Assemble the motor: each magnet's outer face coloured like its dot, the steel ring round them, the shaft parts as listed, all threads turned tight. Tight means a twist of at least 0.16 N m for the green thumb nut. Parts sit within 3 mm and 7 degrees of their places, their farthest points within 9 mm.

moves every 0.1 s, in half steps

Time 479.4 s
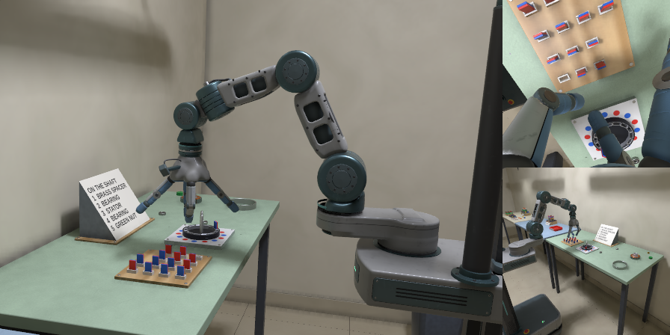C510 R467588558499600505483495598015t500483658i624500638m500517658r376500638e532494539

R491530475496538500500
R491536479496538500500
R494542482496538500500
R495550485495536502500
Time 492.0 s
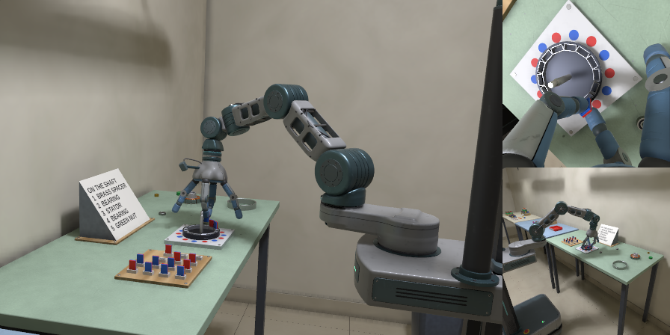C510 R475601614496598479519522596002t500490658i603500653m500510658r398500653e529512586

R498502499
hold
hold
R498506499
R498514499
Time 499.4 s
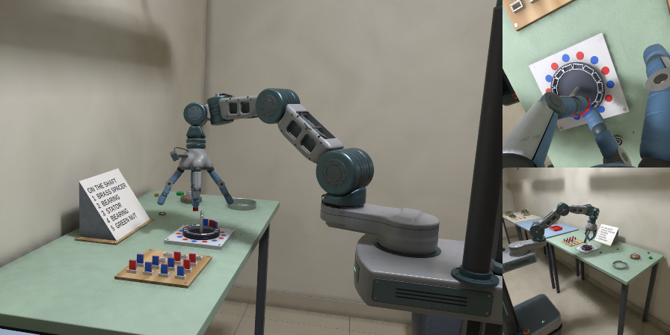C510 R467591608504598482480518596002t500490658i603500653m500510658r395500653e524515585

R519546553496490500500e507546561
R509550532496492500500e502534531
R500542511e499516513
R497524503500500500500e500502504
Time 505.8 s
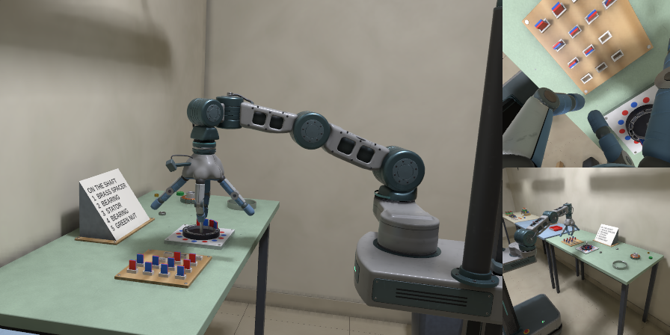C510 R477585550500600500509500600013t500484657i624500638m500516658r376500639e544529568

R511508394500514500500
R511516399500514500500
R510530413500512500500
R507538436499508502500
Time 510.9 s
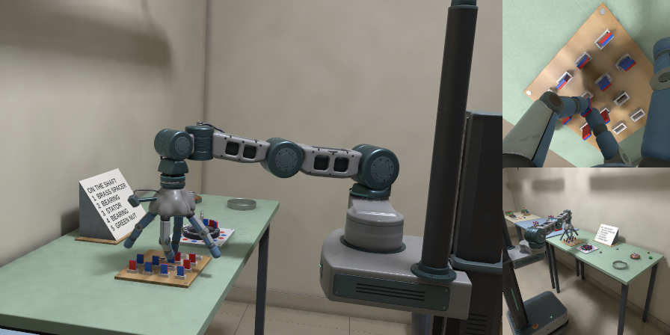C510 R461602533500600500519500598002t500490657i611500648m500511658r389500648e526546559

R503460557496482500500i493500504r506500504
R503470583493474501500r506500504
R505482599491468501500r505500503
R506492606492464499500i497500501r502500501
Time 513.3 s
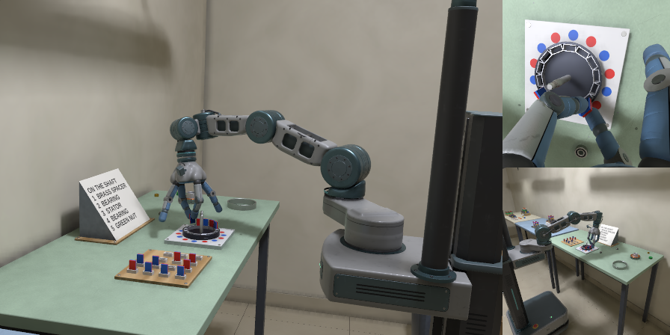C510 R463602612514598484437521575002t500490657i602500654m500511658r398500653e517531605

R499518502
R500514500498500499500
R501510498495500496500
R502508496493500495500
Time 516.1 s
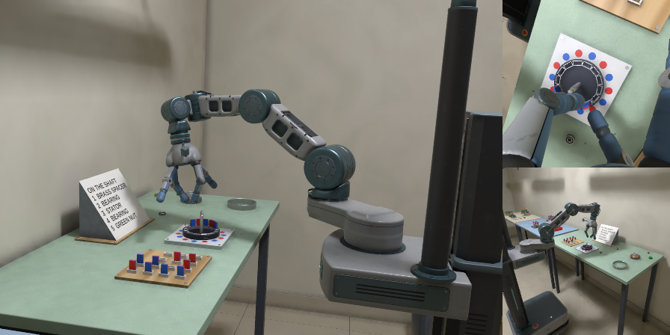C510 R462585602520597489416523550014t500483658i624500638m500516658r376500638e512516596

R493480449500460504500
R493486449500460504500
R490492446501462503500
R490498446501462503500
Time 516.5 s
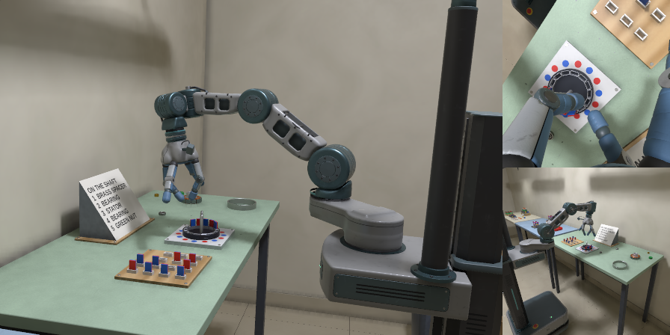C510 R461582591520598495405520524014t500483658i624500638m500516658r376500638e510516590

R490500446500462504500e504510476
R492500445500462504500
R494500446500462504500
R489500443500460504500e497512471
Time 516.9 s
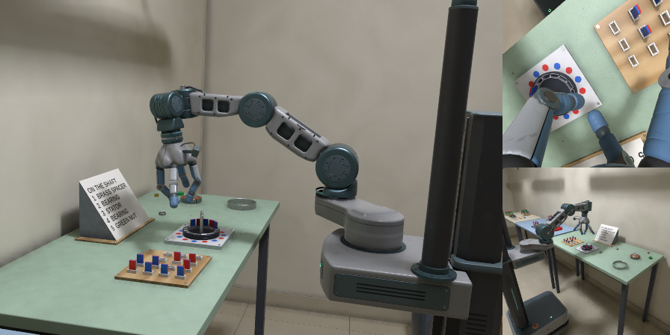C510 R459583580517599501401517496014t500483658i624500638m500516658r376500638e510518585

R488500445498460504500e503510471
R493498448498462506500
R492500447498462506500
R490502446498460506500
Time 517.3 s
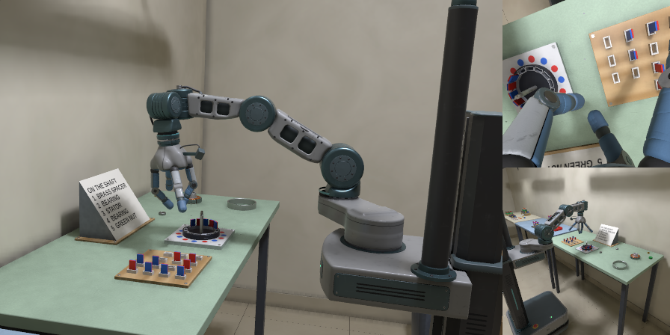C510 R457583568512599504406513468014t500483658i624500638m500516658r376500638e510521579

R490502446498462504500e499510471
R492500447498462504500e503508471
R492498447498462506500
R490500446496462505500
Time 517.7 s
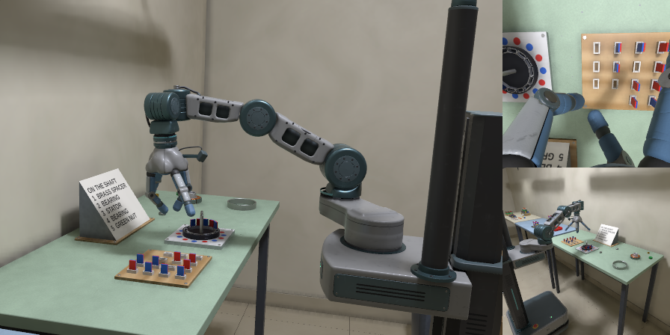C510 R455583559508599506417510446014t500483658i624500638m500516658r376500638e510523573

R490502446497460503500
R492506447497460503500e495514474
R491510449496462505500e503520477
R492514451496462505500e498524478
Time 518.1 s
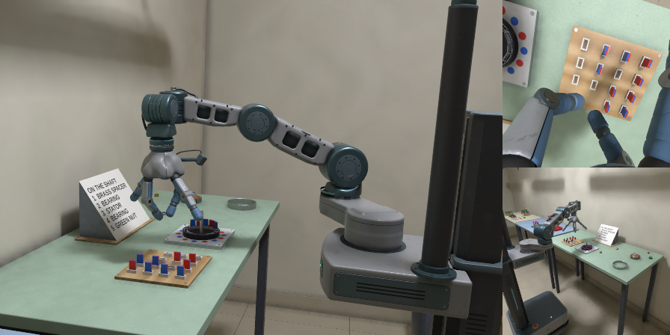C510 R453584546504600505438506422014t500483658i624500638m500516658r376500638e508526567

R492520451497462503500e496528477
R491528453495462502500
R494534461495462502500
R495548470495462502500
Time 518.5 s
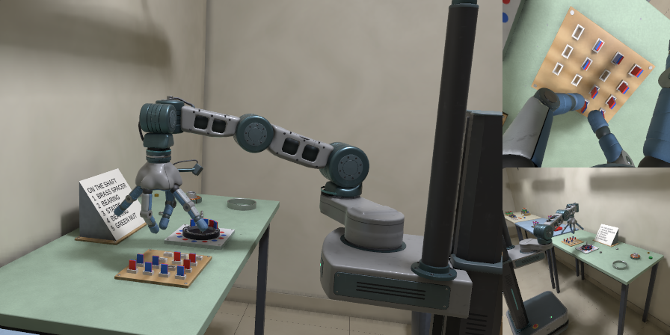C510 R451590537501600503462503407014t500483658i624500638m500516658r376500638e506533563

R495560474495462502500
R497564481497470503500
R497564490497482501500e511566500
R500554496
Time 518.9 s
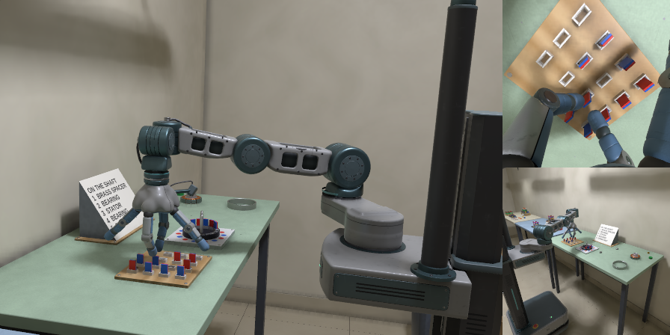C510 R451604534500600500480500402014t500483658i624500638m500516658r376500638e505546562

R502538501
R500522500
R500510500
hold
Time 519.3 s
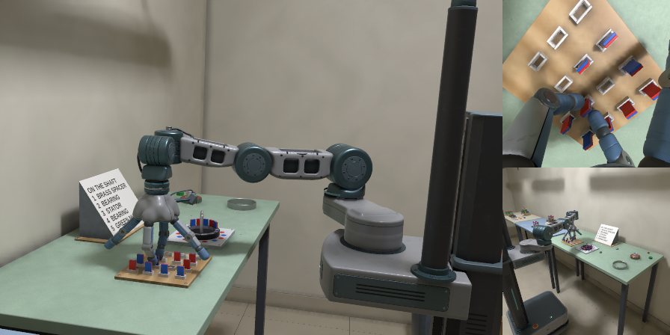C510 R451608534500600500480500402014t500483658i624500638m500516658r376500638e506552562

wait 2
Rt500506500m500495500
hold
Rt500507499m500495500
Rt500507499m500494500
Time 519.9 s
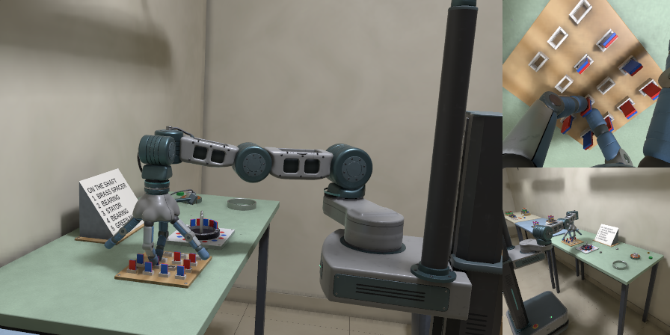C510 R451608534500600500480500402004t500489658i624500638m500512658r376500638e506552562

R500494500t500502499m500497499
R500486500t500504497i497500503m500492495r502500502
R500472504t500505497i494500505m500490494r506500505
R501460509500504500500t500507497i493500506r507500506
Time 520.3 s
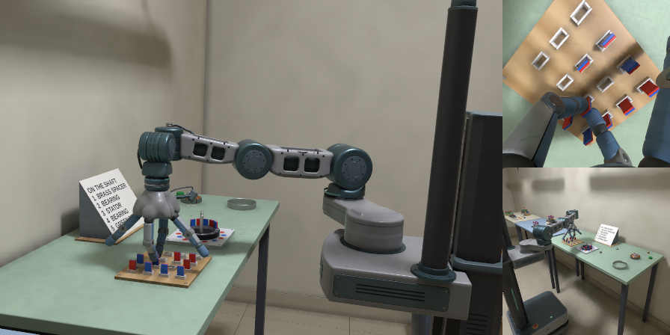C510 R451606534500600500480500402002t500490658i622500639m500511658r377500639e506549562

R504458523502512501500i493500505r507500506
R506464537503524499500t500506497i493500505r507500505
R507474546503532497500i493500505r507500505
R506484548503536497500i493500504
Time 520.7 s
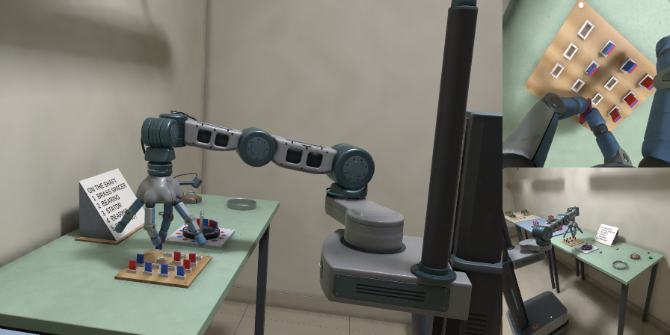C510 R452597541501600502465502406001t500491658i613500647m500511658r387500647e509541565

R506492548505538498500i494500504r507500504
R506494548505538498500i494500504r506500504
R506496548505536498500r506500504
R506496550503536497500i495500503r505500503
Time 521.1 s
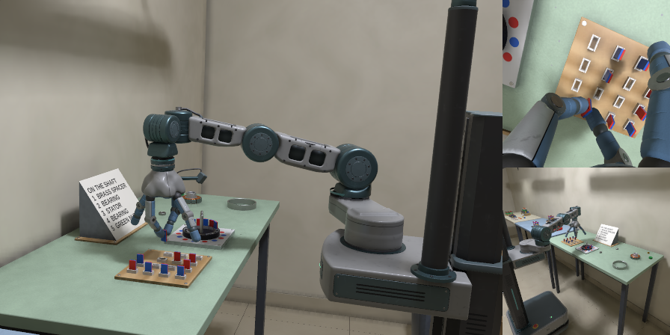C510 R453596550503600504444505417001t500491658i606500651m500511658r393500651e512539570

R506498548503536497500r502500501
R506498550503536497500
R506500548503536497500r501500500
R506500548503536497500
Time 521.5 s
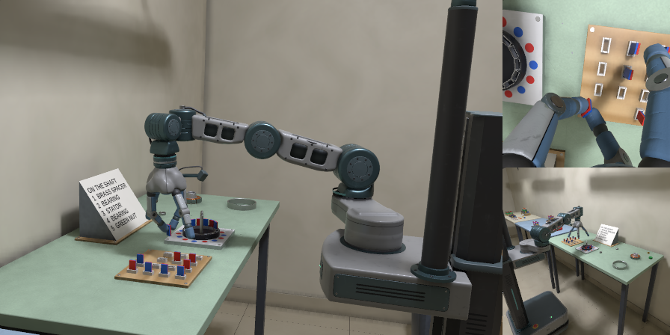C510 R454596561507600505422509438001t500491658i603500653m500511658r396500653e513538574

R506500548503536497500
R506500550502538496500
R506500548502538496500
R506500548502536496500
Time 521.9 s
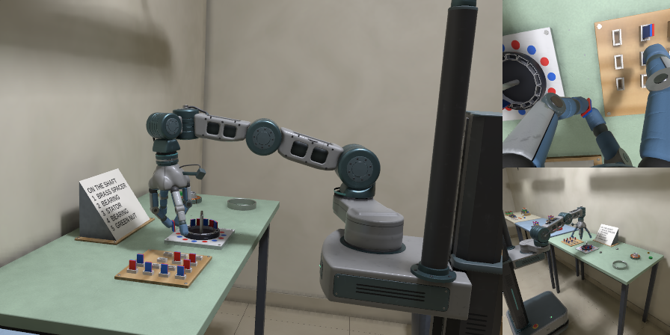C510 R455596571511599504409512461001t500491658i603500653m500511658r397500653e515536579

R506500548502536496500
R506498550502536496500
R506498548502536496500
R506500548502536496500
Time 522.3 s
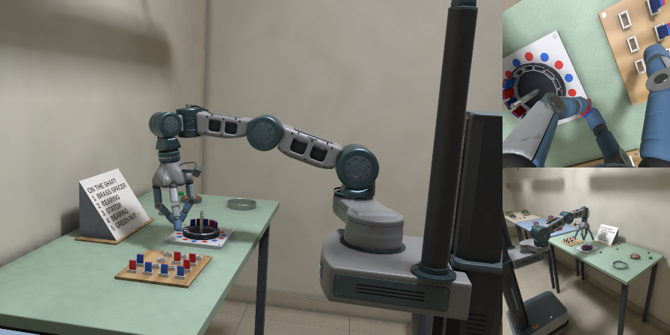C510 R457596582515599502402515487001t500491658i603500653m500511658r397500653e516533584

R506500548502536496500
R506500550502536496500
R506500550500536496500
R506500548499536497500
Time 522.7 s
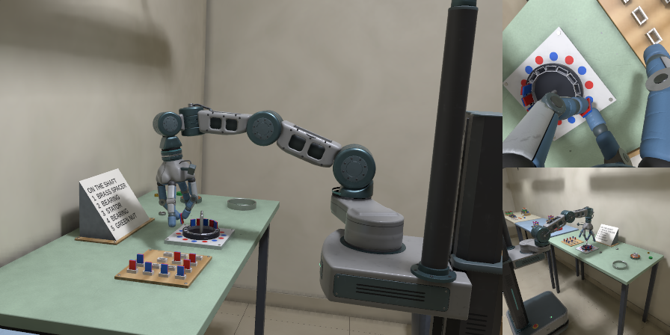C510 R458596591517598499402518510001t500491658i603500653m500511658r397500653e516530589

R507502551499536497500
R508504555500536496500
R506506554500530496500
R505510545501518498500
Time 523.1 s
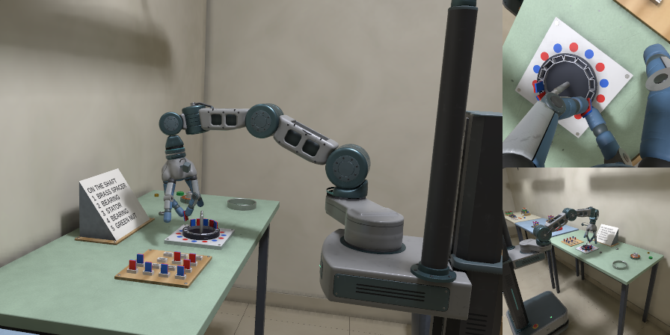C510 R459597602519598493409521535001t500491658i603500653m500511658r397500653e515526594

R505514530500508500500
R503520514
R499518502
hold
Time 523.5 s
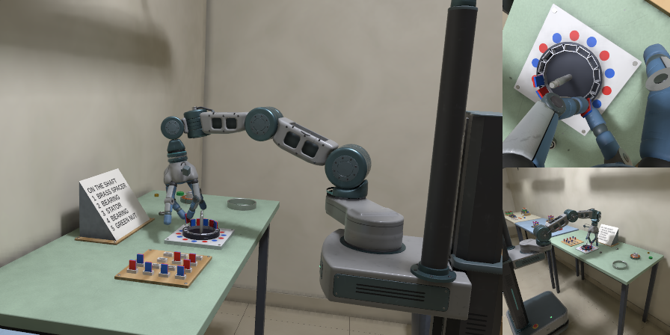C510 R460600607519598491411521540001t500491658i603500653m500511658r397500653e516529596

hold
hold
hold
R499508502
R497514501
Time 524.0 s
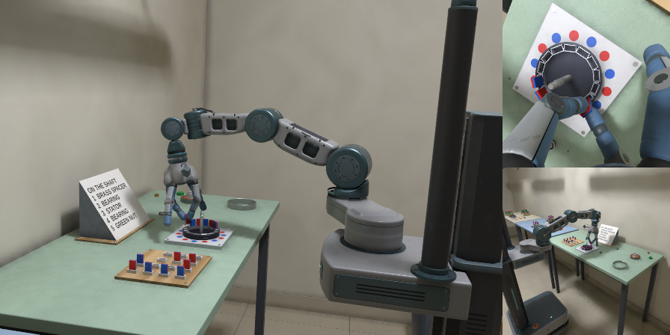C510 R460601607519598492411521540001t500491658i603500653m500511658r397500653e516530596

R497516501
R500512500499500497500
R503510499498500495500
R503508497497500492500
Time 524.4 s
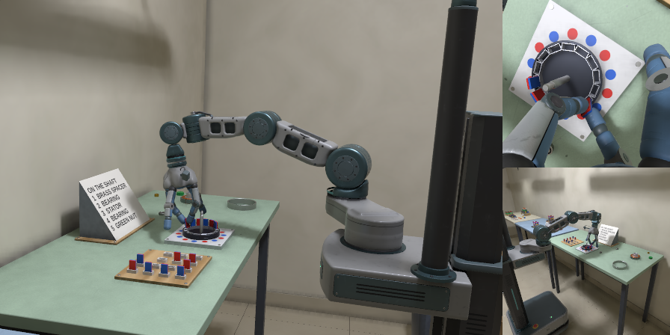C510 R460604607521597491411523540001t500491658i603500653m500511658r397500653e514532597

R503506497497500492500
R505504498498500495500
R503504499499500497500
hold
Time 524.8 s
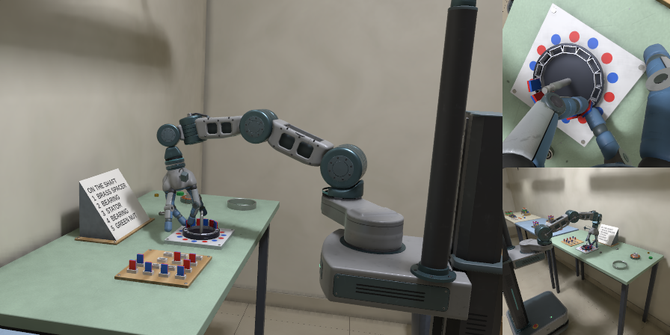C510 R461605606525596489412527540002t500491658i603500653m500511658r397500653e512531597

hold
hold
Rt500504498m500493496
Rt500501499m500497499
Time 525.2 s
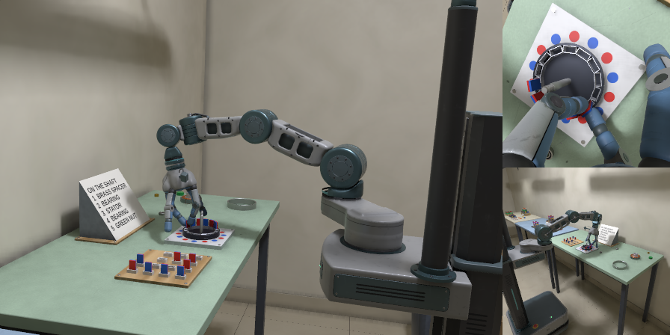C510 R461605606525596489412527540002t500490658i603500653m500511658r397500653e512531597

Rt500499500m500501500
Rt500497500m500503500
Rt500496500m500505500
Rt500494499i510500494m500506499r490500494
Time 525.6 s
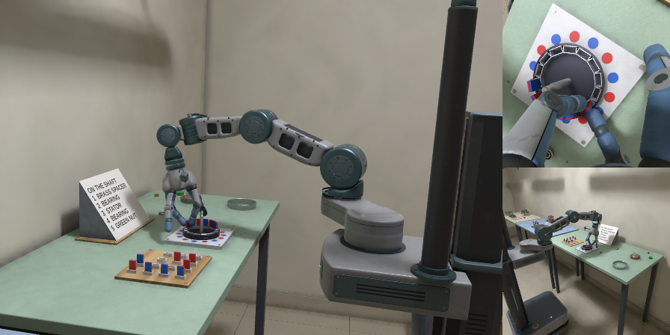C510 R461605606525596489412527540008t500487658i603500653m500514658r397500653e512531597

Rt500496500i516500490m500503500r486500491
Rt500498500i517500489r486500491
R500496500i512500491r489500492
R500484500i507500494r491500493
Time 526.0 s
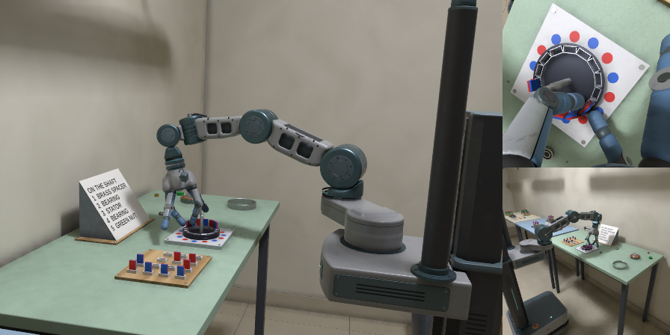C510 R461605606525596489412527540015t500483658i620500642m500517658r382500643e512530597

R501466498500498500500
R502446490500490500500i502500498
R501436481501480503500r498500498
R501442470501470503500i501500499
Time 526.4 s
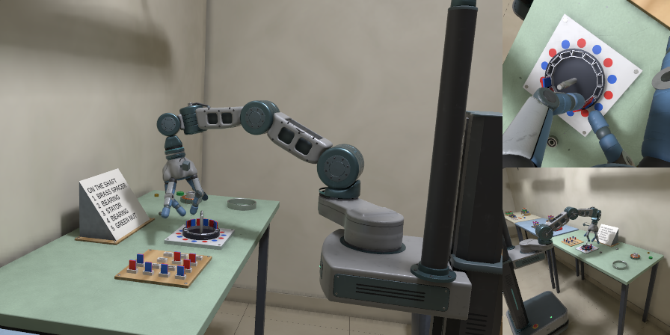C510 R461597605525596490410527535015t500483658i623500639m500517658r377500639e513523594

R502456464500464504500
R501470455500462504500
R501478451502462505500
R502484447500462504500
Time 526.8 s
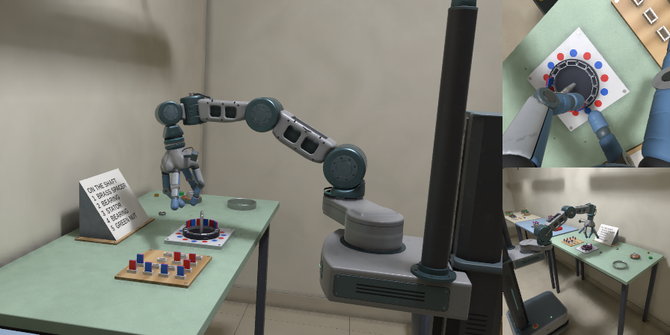C510 R461588597523597498403523511015t500483658i624500639m500517658r376500638e515522590

R502490447500462506500
R502496447498462506500
R502498447498462506500
R500498446498462506500
